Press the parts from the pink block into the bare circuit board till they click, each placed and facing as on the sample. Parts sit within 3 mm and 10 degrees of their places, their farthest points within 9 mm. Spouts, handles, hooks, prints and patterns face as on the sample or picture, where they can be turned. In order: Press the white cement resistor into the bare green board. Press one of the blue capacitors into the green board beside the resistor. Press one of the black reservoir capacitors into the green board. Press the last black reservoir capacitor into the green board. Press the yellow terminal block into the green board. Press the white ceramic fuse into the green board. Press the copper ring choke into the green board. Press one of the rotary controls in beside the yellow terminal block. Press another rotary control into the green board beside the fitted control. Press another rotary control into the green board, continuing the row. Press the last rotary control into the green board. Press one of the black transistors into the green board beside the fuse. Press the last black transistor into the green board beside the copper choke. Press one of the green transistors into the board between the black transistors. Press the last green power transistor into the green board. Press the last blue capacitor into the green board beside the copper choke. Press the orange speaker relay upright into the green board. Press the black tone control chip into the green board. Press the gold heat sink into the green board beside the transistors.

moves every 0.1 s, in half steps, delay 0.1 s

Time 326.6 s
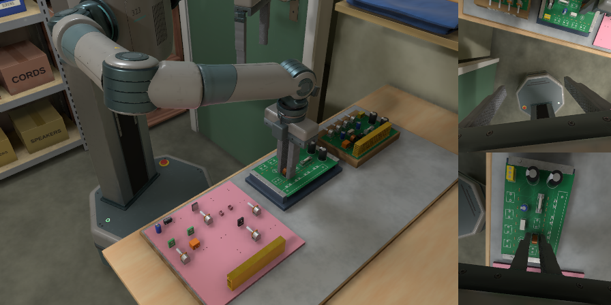C540 R532677442500600500564500423016e453593414 L513626510500600500453500411128e550571585

R498484502
R498474502
R498466500500502500500
R496460498500508500500
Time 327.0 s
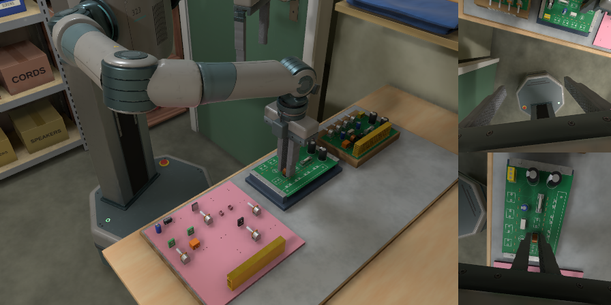C540 R532673442500600500564500423017e453591414 L513626510500600500453500412128e550570585

R489466489500522500500
R482476479500538500500
R471488466500562500500e473488486
R463494455500582500512e462488481
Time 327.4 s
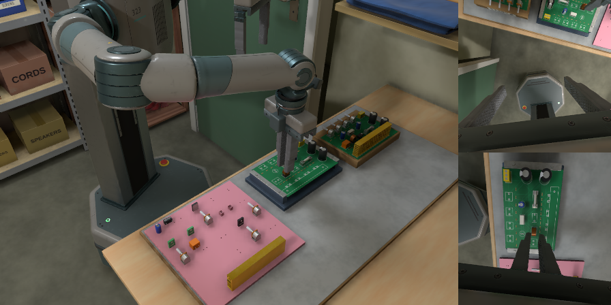C540 R530669439500600500548500413017e449588413 L513626510500600500453500412128e550570585

R452498441500604500500e452490475
R445498432500620500500e444494472
R443504428500628500500e442498472
R443510430500628500500
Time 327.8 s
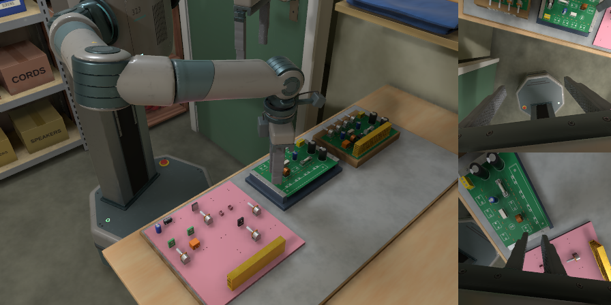C540 R523669430500600500497500400029e442587409 L513626510500600500453500412128e550570585

R447524438500616500500
R456534445498600500500
R465536458498578500500
R476530470500556500500
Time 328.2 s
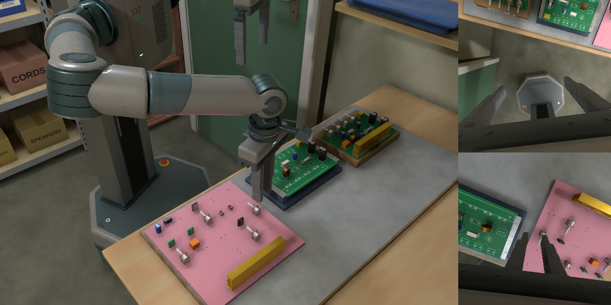C540 R514673420500600500438500422029e433588405 L513626510500600500453500411128e550570585

R485518483500534500500
hold
hold
R498500502
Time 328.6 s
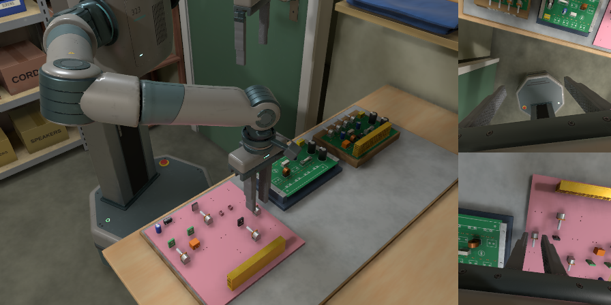C540 R512677416500600500423500436029e430590404 L513626510500600500453500411128e550570585

hold
hold
hold
R500508502
R500520502
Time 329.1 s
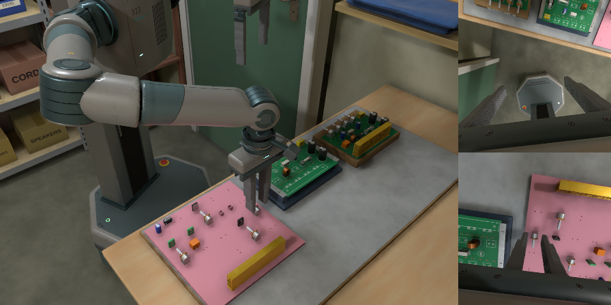C540 R512677416500600500423500436029e429590404 L513626510500600500453500411128e550570585

R500528502
R498530502
R498524502
R498516502
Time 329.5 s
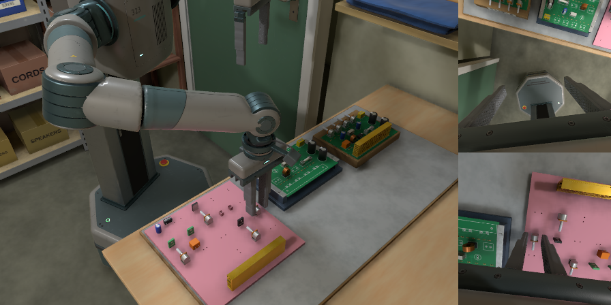C540 R512682416500600500423500436029e430593403 L513626510500600500453500411128e550570585

R500508502
hold
hold
R498498502500500500471
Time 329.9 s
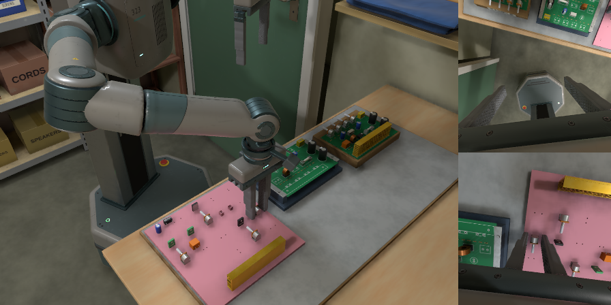C540 R512683416500600500424500436029e430593403 L513626510500600500453500412128e550570585

hold
hold
hold
R500496502
R500494502
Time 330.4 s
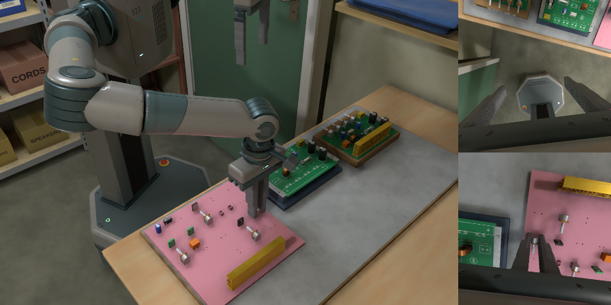C540 R512684416500600500424500436016e430593403 L513626510500600500453500411128e550570585

R500492502
R500488502e506490504
R498488502
R498490504
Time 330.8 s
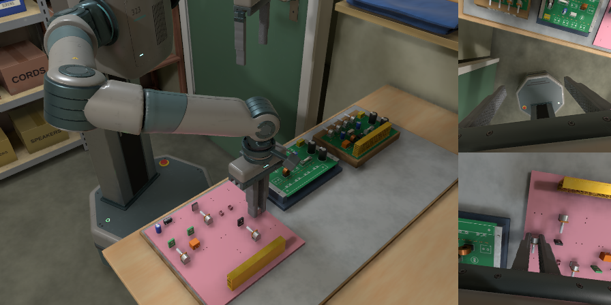C540 R512682416500600500424501436016e430592404 L513626510500600500453500411128e550570585

R498494504
hold
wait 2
R500484506
R505470514
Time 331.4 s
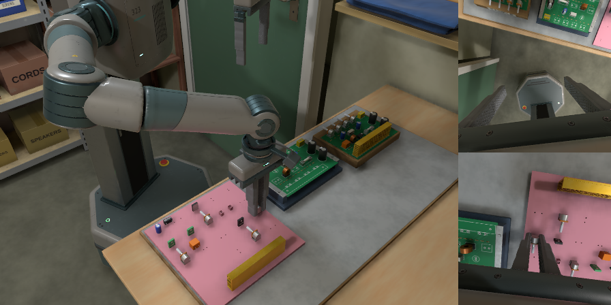C540 R512682416500600500424500436016e430591404 L513626510500600500453500411128e550570585

R514450531
R524434552
R536430578
R545436599
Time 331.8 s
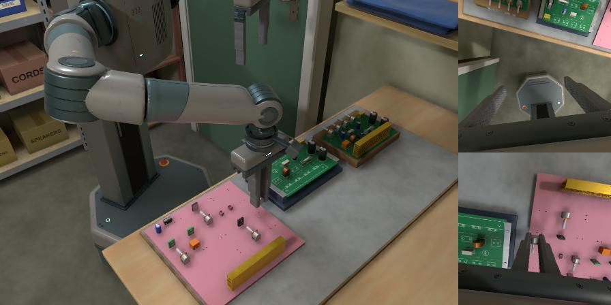C540 R515674421500600500423501436016e434587406 L513626510500600500453500411128e550570585

R557452620
R564470636e598474555
R569484643
R567494641500500500500
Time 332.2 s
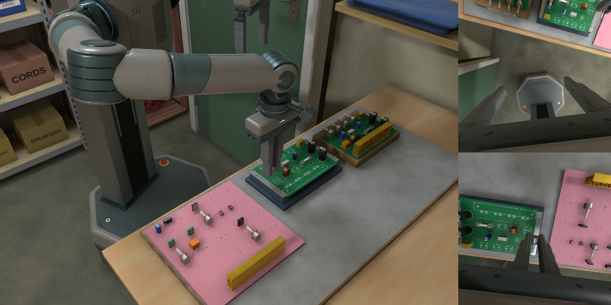C540 R524667440500600500424500436016e448582413 L513626510500600500453500411128e550570585

R560496628
R550498609
R538498585
R527498562
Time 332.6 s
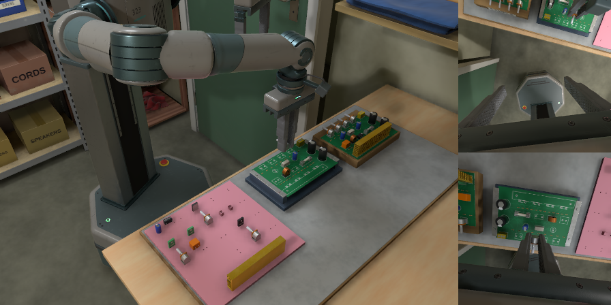C540 R534666460500600500423500436016e461581423 L513626510500600500453500412128e550570585

R517498537
R507498518
hold
hold
